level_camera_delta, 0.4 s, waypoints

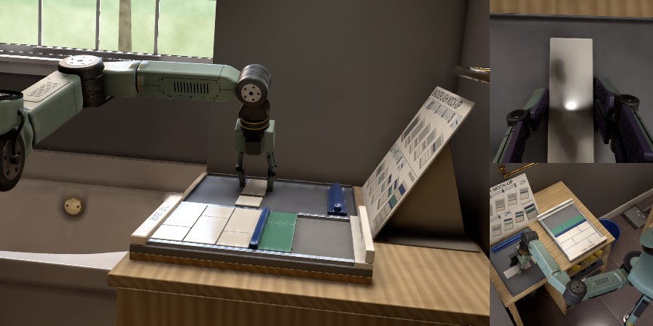R 49 331 1517, 9 91 41, 99 -5 -12, 51. Base. Camera 360, 1 19 98, 100 -7 0

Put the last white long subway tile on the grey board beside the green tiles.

R501488496500500500490 B500500500
